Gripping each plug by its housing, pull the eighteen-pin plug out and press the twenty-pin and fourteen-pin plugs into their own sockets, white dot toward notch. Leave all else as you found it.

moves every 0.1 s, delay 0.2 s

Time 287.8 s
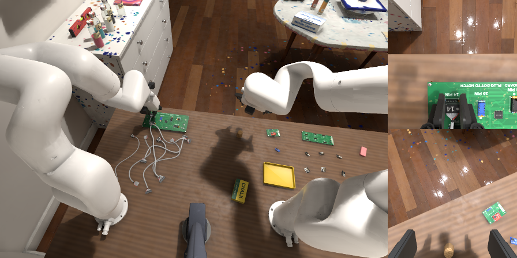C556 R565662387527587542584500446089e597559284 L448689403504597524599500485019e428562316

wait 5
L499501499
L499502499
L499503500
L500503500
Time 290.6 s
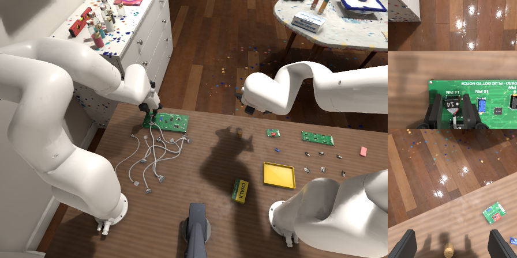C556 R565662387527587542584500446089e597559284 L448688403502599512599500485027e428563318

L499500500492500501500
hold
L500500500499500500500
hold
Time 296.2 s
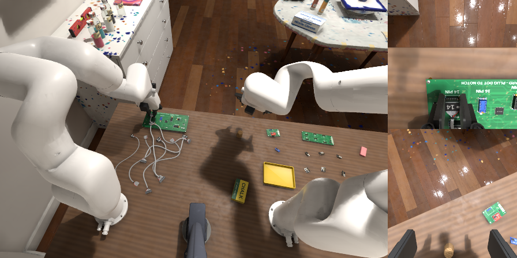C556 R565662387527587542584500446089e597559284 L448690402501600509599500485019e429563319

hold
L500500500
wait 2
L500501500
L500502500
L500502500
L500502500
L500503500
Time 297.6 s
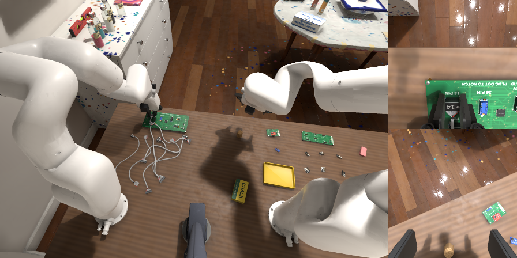C556 R565662387527587542584500446089e597559284 L448691402501600510599500485019e429564320

L500500499500500500510
L500500500500500500508
hold
L500499501
L500499500
L500496500
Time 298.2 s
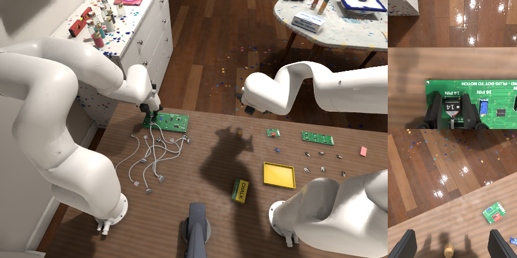C556 R565662387527587542584500446089e597559284 L448691402501600510599500485027e429564320

L500493501498500500500
L500494501492500501500
L500496501486500502500
L501498501488500502500
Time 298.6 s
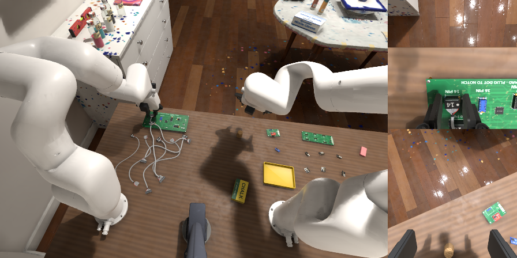C556 R565662387527587542584500446089e597559284 L448689402501600509599500485027e428563319

hold
hold
hold
hold
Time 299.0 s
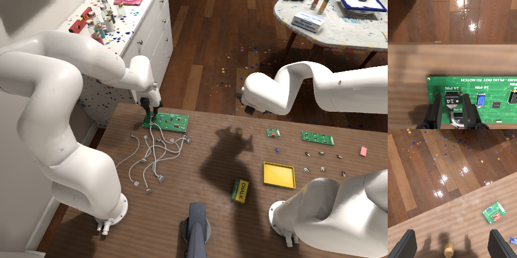C556 R565662387527587542584500446089e597559284 L448688402499600495599500485027e429565323

hold
L500500500500500500472
hold
hold
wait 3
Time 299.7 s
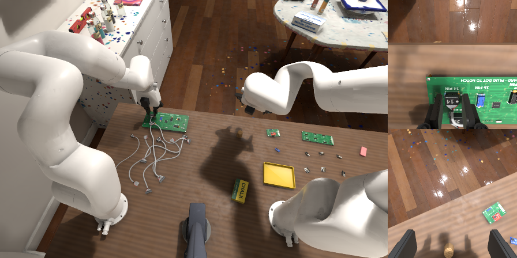C556 R565662387527587542584500446089e597559284 L448688402499600495599500485023e429565323

hold
hold
L500501500
L500502500
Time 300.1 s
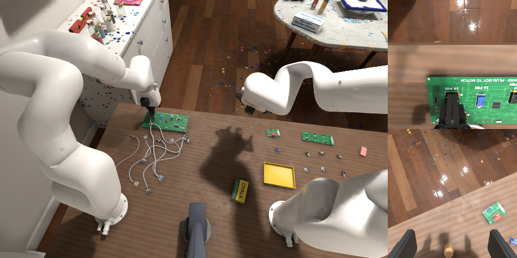C556 R565662387527587542584500446089e597559284 L448688402499600495599500485000e429565323

L499504500
L500504500
L500503499
L500503499
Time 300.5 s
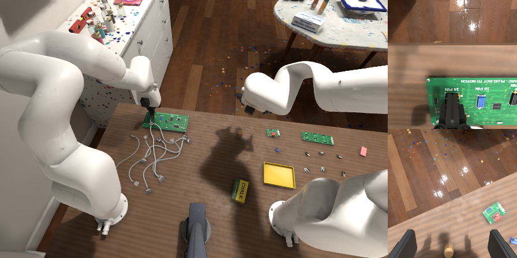C556 R565662387527587542584500446089e597559284 L448689403499600495599500485000e430565323

L499504498
L499505497
L499507496
L499509495
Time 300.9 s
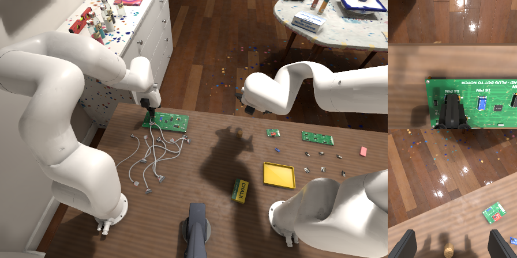C556 R565662387527587542584500446089e597559284 L448690403499600495599500485000e430565324

L499510494
L498512494
L498513493
hold
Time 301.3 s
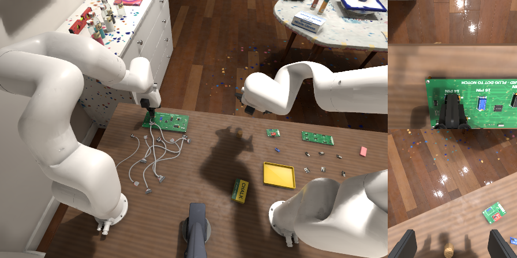C556 R565662387527587542584500446089e597559284 L448690403499600496599500485000e430565323

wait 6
L498515492
L498517491
L498519491
L497520490
L497521490
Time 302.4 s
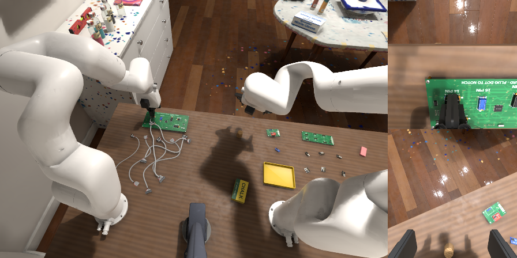C556 R565662387527587542584500446089e597559284 L448690403500600497599500485000e429565323

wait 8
L497521489
L497522489
L497523489496500501500
hold
L497523488496500501500
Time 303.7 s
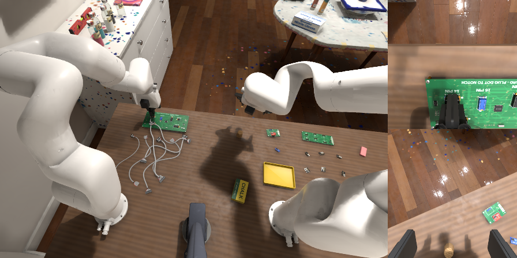C556 R565662387527587542584500446089e597559284 L448690403500600498599500485000e429565323

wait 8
L497524488
hold
L497525487
hold
hold
hold
hold
hold
hold
hold
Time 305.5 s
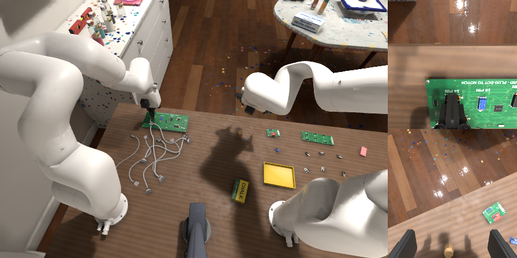C556 R565662387527587542584500446089e597559284 L448690403500600497599500485000e429565323

hold
hold
hold
L497526487
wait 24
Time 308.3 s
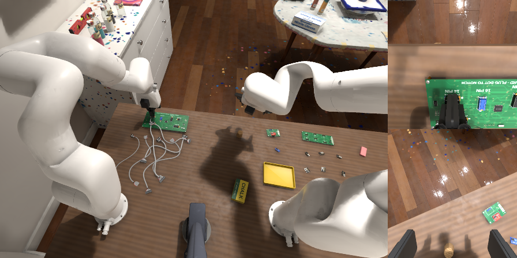C556 R565662387527587542584500446089e597559284 L448690403500600497599500485000e429565323

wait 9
L497526486497500501500
L497526486498500501500
L497526486499500501500
L497526486499500500500
hold
hold
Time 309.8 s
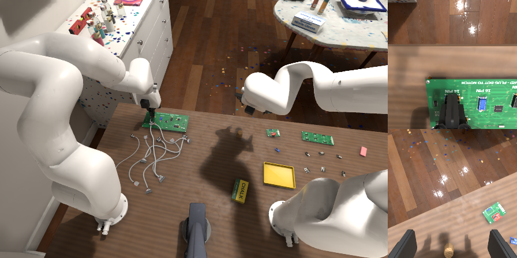C556 R565662387527587542584500446089e597559284 L448690403499600498599500485000e429565323

hold
hold
hold
hold
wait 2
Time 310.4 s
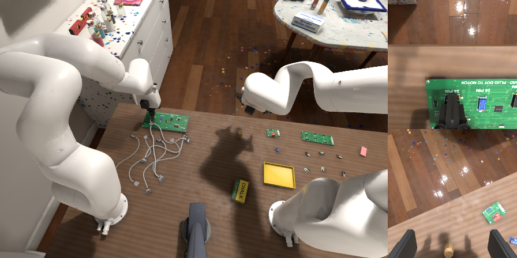C556 R565662387527587542584500446089e597559284 L448690403500600499599500485000e429565322

hold
hold
hold
hold
L497526487497500501500
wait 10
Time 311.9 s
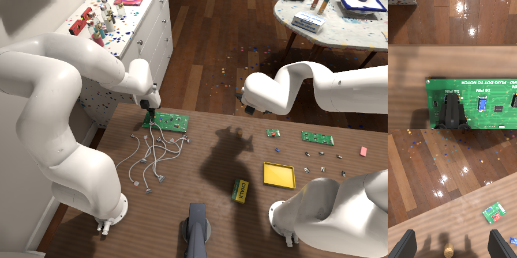C556 R565662387527587542584500446089e597559284 L448690402500600500599500485000e429565322

hold
hold
hold
hold
hold
hold
hold
hold
hold
hold
hold
hold
hold
hold
hold
hold
hold
hold
hold
hold
hold
hold
hold
hold
hold
hold
hold
hold
hold
hold
hold
hold
hold
hold
hold
hold
hold
hold
hold
hold
hold
hold
hold
hold
hold
hold
hold
L497526487
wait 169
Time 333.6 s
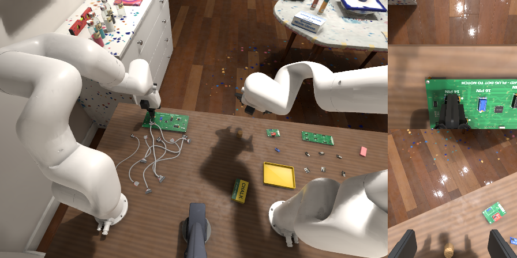C556 R565662387527587542584500446089e597559284 L448690402500600500599500485000e429565322

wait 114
L496526487
hold
L496526486
hold
hold
hold
hold
hold
hold
hold
hold
hold
hold
hold
hold
hold
hold
hold
hold
hold
hold
hold
hold
hold
hold
hold
hold
hold
hold
hold
hold
hold
hold
hold
hold
hold
hold
hold
hold
hold
hold
hold
hold
hold
hold
hold
hold
hold
hold
hold
hold
hold
hold
hold
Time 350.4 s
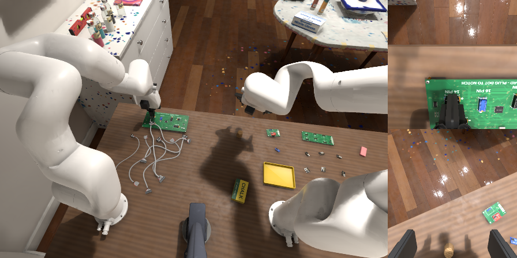C556 R565662387527587542584500446089e597559284 L448690402500600500599500485000e429565322

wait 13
L498513493498500501500
L499502498500500500500
L500499500
L500498501500500500527
hold
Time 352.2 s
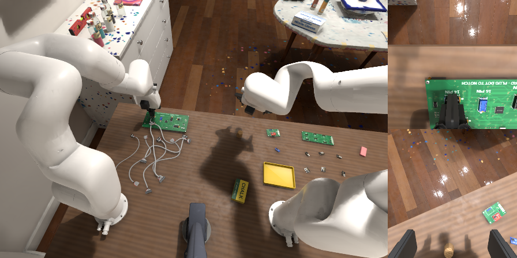C556 R565662387527587542584500446089e597559284 L448690402500600500599500485000e429565322

hold
L500499500
hold
hold
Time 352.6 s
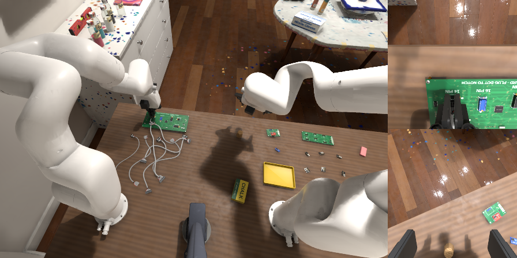C556 R565662387527587542584500446089e597559284 L448690402500600500599500485005e429565322

hold
hold
hold
L500502500
L500504500
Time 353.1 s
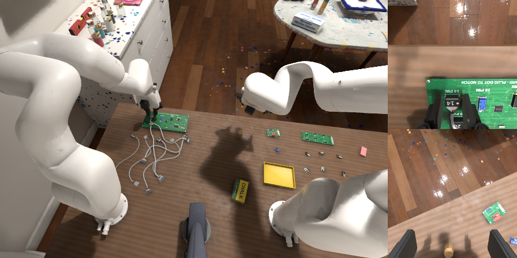C556 R565662387527587542584500446089e597559284 L448690402500600500599500485027e429565322

L500505500
L500504500
L500503500
hold
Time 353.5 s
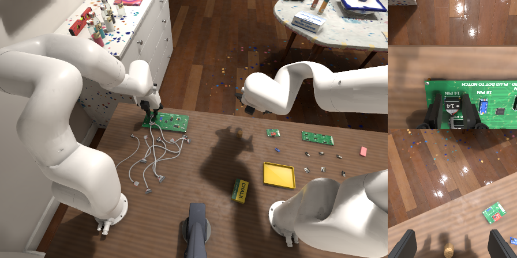C556 R565662387527587542584500446089e597559284 L448691402500600500599500485027e429565322

hold
L500500500500500500473
hold
hold
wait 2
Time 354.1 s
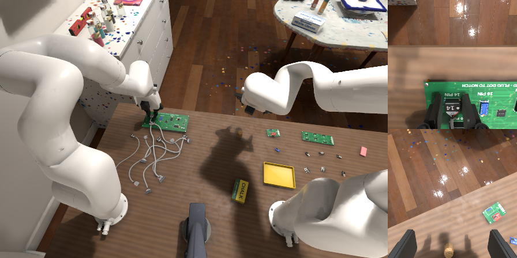C556 R565662387527587542584500446089e597559284 L448692402500600500599500485027e430565323

hold
hold
hold
hold
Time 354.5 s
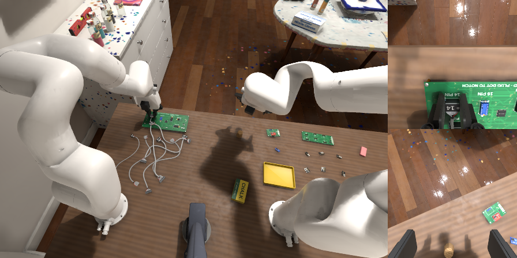C556 R565662387527587542584500446089e597559284 L448692402500600500599500485019e430565323

hold
L500499500
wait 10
L500498500
hold
hold
hold
L500499500500500500510
L500499500500500500508
hold
hold
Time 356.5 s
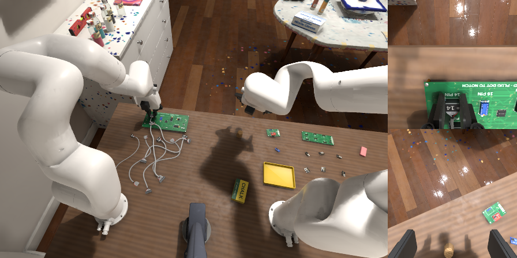C556 R565662387527587542584500446089e597559284 L448691402500600501599500485021e430565323

hold
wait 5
L500501500
hold
hold
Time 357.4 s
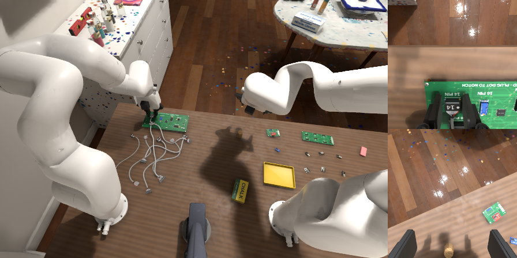C556 R565662387527587542584500446089e597559284 L448691402500600500599500485027e429565323

hold
L499484497
L498469493500500500540
L498457491501500500540
